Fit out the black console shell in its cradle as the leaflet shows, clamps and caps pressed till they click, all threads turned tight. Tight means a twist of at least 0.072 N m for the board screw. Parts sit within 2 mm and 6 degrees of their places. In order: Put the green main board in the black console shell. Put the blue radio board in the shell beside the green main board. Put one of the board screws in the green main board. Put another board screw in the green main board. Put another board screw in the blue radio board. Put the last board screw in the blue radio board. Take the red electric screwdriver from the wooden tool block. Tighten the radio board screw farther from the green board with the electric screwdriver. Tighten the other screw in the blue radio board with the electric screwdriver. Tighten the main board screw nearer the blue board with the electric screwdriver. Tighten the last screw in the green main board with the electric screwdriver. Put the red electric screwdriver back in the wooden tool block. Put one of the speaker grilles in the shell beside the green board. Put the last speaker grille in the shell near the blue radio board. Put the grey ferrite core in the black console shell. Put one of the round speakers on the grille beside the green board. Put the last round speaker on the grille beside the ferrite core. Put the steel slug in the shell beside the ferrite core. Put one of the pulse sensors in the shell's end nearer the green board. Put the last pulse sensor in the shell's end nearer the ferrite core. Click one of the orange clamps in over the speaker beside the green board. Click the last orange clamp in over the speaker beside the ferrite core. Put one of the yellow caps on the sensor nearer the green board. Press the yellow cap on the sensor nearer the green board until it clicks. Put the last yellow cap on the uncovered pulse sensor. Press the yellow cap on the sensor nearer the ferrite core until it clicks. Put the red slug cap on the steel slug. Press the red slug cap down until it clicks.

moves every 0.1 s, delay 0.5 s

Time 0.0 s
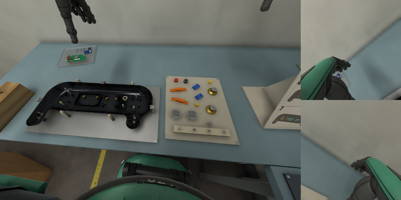C558 R570529344500600500515500599096t515488623i521606624m504606625r487607622l472604602e615525266 L451543344500600501486501401096t515512623i521394624m504394625r488393622l472396602e388540278 E508546

hold
E509497
E533489
E566478
E599466
E623458
E635454
E631456
E612462
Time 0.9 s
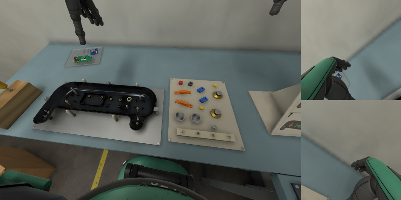C557 R578529338500600500522500598096t515488623i521606624m504606625r487607622l472604602e617525257 L459544347500600501479501402096t515512623i521394624m504394625r488393622l472396602e391540286 E512545

E581473
hold
hold
hold
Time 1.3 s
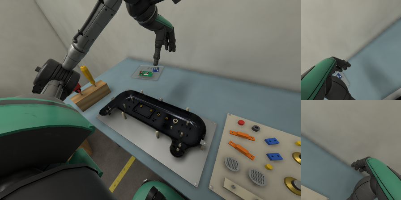C543 R619533287500600500567500574096t515488623i521606624m504606625r487607622l472604602e614529196 L520548352500600500434501425096t515512623i521394624m504394625r488393622l472396602e431544332 E542535

hold
hold
hold
hold
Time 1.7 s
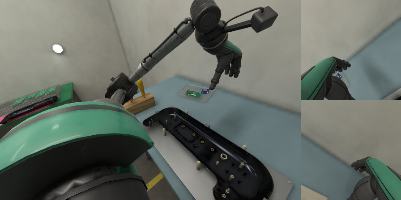C533 R630536244500600500588500548096t515488623i521606624m504606625r487607622l472604602e595532161 L559551339501600500413501452096t515512623i521394624m504394625r488393622l472396602e468547350 E562528

R499498500 L499498500
R499491499e498493500 L499491499e502498498
R498482499500500499500e495484499 L499483499500500499500e503492496
R497475499e493475498 L498475499e502484495
R498473499e494473500 L498473499501500500500e505483495
R500473500e494474501 L499473500e506482495
R501478501e494477500 L501477500e504483495
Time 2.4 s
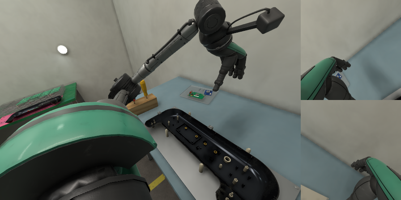C533 R630536242499600500589501546096t515488623i521606624m504606625r487607622l472604602e594531160 L560550338500600500412500453096t515512623i521394624m504394625r488393622l472396602e471548350 E562528

R501480500e494477499 L501480500e501483495
R500480500e494477499 L501480500e501482495
R500480500e495477499 L500480500e501483495
R501483501e495478499 L500482501e501485495
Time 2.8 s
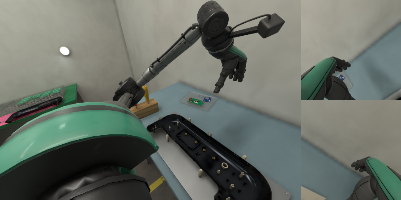C532 R634535243501600500589499546096t515488623i521606624m504606625r487607622l472604602e596532162 L564550340502600501412502453096t515512623i521394624m504394625r488393622l472396602e477551351 E562528

R502489501e495482498 L501489500e500488495
R502496500500500501500e497490498 L502497501499500501500e500495496
R501500500 Le501500498
L500500500500500500500
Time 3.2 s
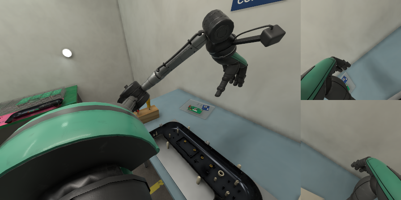C531 R639536246500600500589500546096t515488623i521606624m504606625r487607622l472604602e597531164 L570551342501600501412501453096t515512623i521394624m504394625r488393622l472396602e483554351 E562528

hold
hold
hold
Li499500500m500505500r500501500
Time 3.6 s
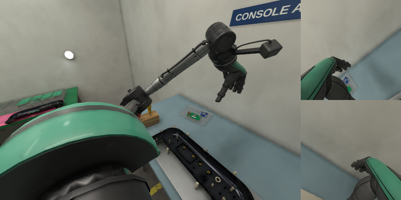C530 R642540247500600500589500546096t515488623i521606624m504606625r487607622l472604602e599533165 L573554344501600500412501453096t515512623i521394624m504394625r488393622l472396602e486558351 E562528

Li497500500m500529496r500518501l500505503
Li496500500m501554477r500547490l503533506
Li495500500m502553460r502563461l507560489
Lm502533455r502546449l507558460
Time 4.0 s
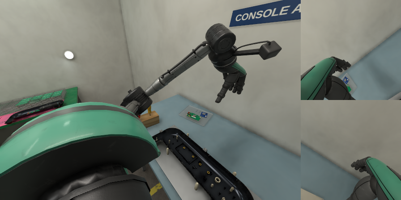C530 R642540247499600500589501546096t515488623i521606624m504606625r487607622l472604602e599533165 L573554344501600500412501453096t515512623i521394624m504394625r488393622l472396602e486558351 E562528

Lm501511470r502520460l503532456
Ll501507469
L500500500l500499488
Lr500500498
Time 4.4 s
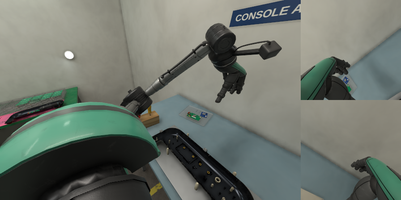C530 R642540247499600500589501546096t515488623i521606624m504606625r487607622l472604602e599533165 L573554344501600500412501453081t515512623i518395624m505436613r487427618l474416609e486558351 E562528

Lr500500498l500499497 B500501499
Lr500500498 B498504495
Lr500500498 B494509488
Lr500500498l501500500 B491515480
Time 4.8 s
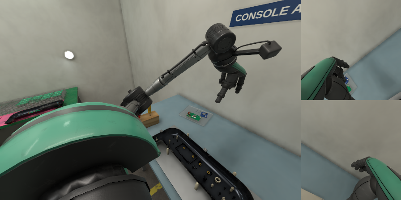C530 R642540247499600500589501546096t515488623i521606624m504606625r487607622l472604602e599533165 L573554344501600500412501453072t515512623i515395624m506456575r490460572l478462565e486558351 E562528

Lr500500498 B489521473
B486526467
B484530461
Lr500499499 B482534456
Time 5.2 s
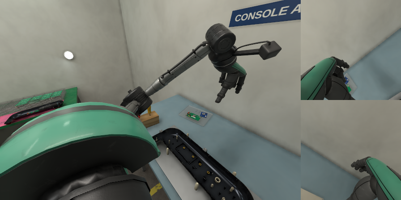C530 R642540247499600500589501546096t515488623i521606624m504606625r487607622l472604602e598533165 L573555344501600500412501453072t515512623i515395624m506456575r490460569l478461560e486558351 E562528

B480538451
B479541446
R498499501 B478544443
B476546441
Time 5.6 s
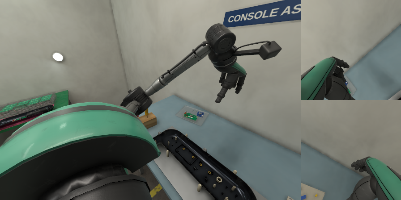C530 R642540247499600500589501546096t515488623i521606624m504606625r487607622l472604602e596533165 L573554344501600500412501453072t515512623i515395624m506456575r490460567l479461560e486558352 E562528

B476547440
B476547440
B476547440
B477546441
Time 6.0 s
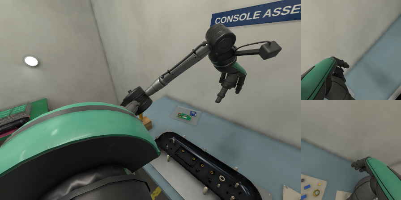C530 R642540247499600500589501546096t515488623i521606624m504606625r487607622l472604602e598533165 L573554344501600500412501453072t515512623i515395624m506456575r490460566l479461560e486558351 E562528

B478544443
B479541447
B480538451
B482534456
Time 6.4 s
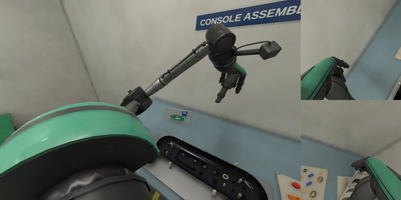C530 R642540247499600500589500546096t515488623i521606624m504606625r487607622l472604602e595533164 L573554344501600500412501453072t515512623i515395624m506456575r490460566l479461560e487558353 E562528

B484530461
B486525467
B488520473
B492515481
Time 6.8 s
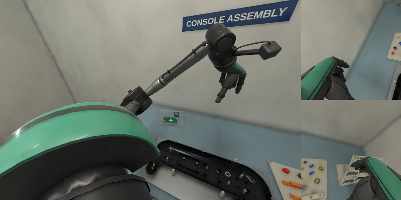C530 R642540247500600500589500546096t515488623i521606624m504606625r487607622l472604602e599533165 L573554344501600500412501453072t515512623i515395624m506456575r490460566l479461560e486558351 E562528

B495510488
hold
hold
hold
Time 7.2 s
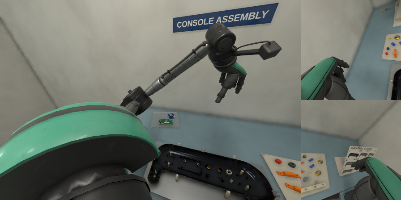C530 R642540247500600500589500546096t515488623i521606624m504606625r487607622l472604602e598533164 L573554344501600500412501453072t515512623i515395624m506456575r490460566l479461560e487558351 E562528

hold
hold
hold
hold
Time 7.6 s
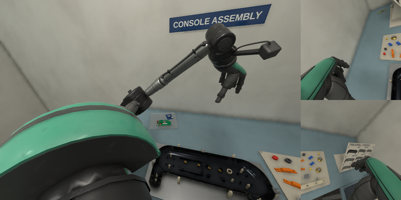C530 R642540247500600500589500546096t515488623i521606624m504606625r487607622l472604602e599533165 L573554344501600500412501453072t515512623i515395624m506456575r490460566l479461560e486558350 E562528

hold
E499501
E486515
E463539
